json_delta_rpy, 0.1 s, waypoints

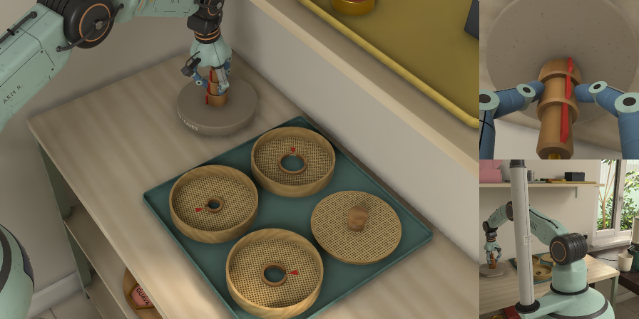R 673 172 84, 11 0 -99, 16 99 2, 33, tips 0 -25 145, 18 15 145, -22 11 146. Base. Camera -1 -855 1122, 40 55 -73, 81 -59 0

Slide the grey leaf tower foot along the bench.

{"arm": {"position": {"x": -1.5, "y": 1.2, "z": 4.5}, "rotation": {"roll": -0.2, "pitch": 0.4, "yaw": -0.6}, "grip": 0.13, "thumb": {"thumb_x": 0.0, "thumb_y": 8.0, "thumb_z": -3.5}, "index": {"index_x": -10.0, "index_y": -7.0, "index_z": -5.5}, "middle": {"middle_x": 11.5, "middle_y": -5.5, "middle_z": -5.5}}, "base": {"forward": 0.5, "left": 0.0, "turn_left": 0.0}}
